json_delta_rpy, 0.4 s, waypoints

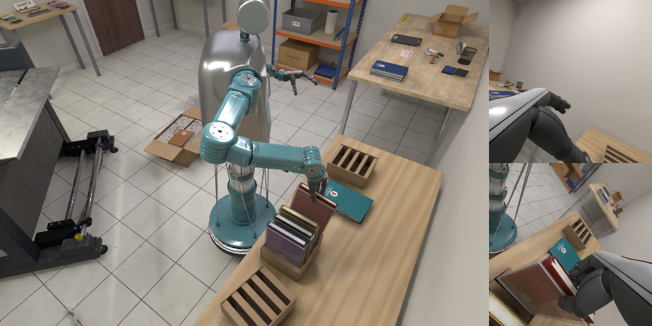R 282 -494 266, 3 -28 -96, 59 78 -21, 18, tips 15 31 124, 23 64 125, 6 64 125. L 336 207 293, 47 -78 -41, -88 -35 -33, 96, tips 15 12 123, 21 -106 124, 4 -106 125. Base. Camera 50 -1170 1093, -2 72 -70, 100 1 -2

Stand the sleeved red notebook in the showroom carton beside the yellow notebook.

{"right": {"position": {"x": -29.9, "y": -10.3, "z": -25.0}, "rotation": {"roll": 0.8, "pitch": -9.0, "yaw": 0.2}, "grip": 0.03, "thumb": {"thumb_x": 0.5, "thumb_y": 21.0, "thumb_z": -7.9}, "index": {"index_x": -1.5, "index_y": -10.9, "index_z": -3.8}, "middle": {"middle_x": -0.4, "middle_y": -10.7, "middle_z": -4.2}}, "left": {"position": {"x": 0.7, "y": 0.0, "z": 0.6}}, "base": {"forward": 0.1, "left": 0.2, "turn_left": 0.0}}
